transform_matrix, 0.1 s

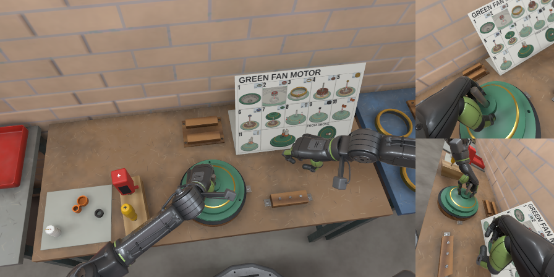R 446 -133 965, -1 -1 -100, 58 81 -1, 10, tips 17 29 106, 18 65 108, 6 43 74, -10 40 66, -21 39 60. L 453 117 872, 1 -26 -96, -99 11 -4, 27, tips 17 -18 124, 15 -74 125, 6 -45 63, -10 -43 56, -22 -42 51. Base. Camera 139 171 1799, 45 -6 -89, -13 -99 0
right matrix: -0.815 0.580 -0.007 0.446 0.580 0.815 -0.007 -0.133 0.002 -0.010 -1.000 0.965; gripper: 0.010; thumb: 0.017 0.029 0.106; index: 0.018 0.065 0.108; middle: 0.006 0.043 0.074; ring: -0.010 0.040 0.066; little: -0.021 0.039 0.060
left matrix: -0.113 -0.994 0.009 0.453 -0.959 0.106 -0.263 0.117 0.261 -0.038 -0.965 0.872; gripper: 0.027; thumb: 0.017 -0.018 0.124; index: 0.015 -0.074 0.125; middle: 0.006 -0.045 0.063; ring: -0.010 -0.043 0.056; little: -0.022 -0.042 0.051
base: 0.000 0.000 0.000

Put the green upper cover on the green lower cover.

right matrix: -0.815 0.580 -0.007 0.447 0.580 0.815 -0.008 -0.133 0.001 -0.011 -1.000 0.965; little: -0.021 0.039 0.059
left matrix: -0.111 -0.994 0.003 0.452 -0.960 0.106 -0.259 0.117 0.257 -0.032 -0.966 0.871; gripper: 0.014; thumb: 0.017 -0.017 0.124; index: 0.015 -0.075 0.125; little: -0.021 -0.042 0.051
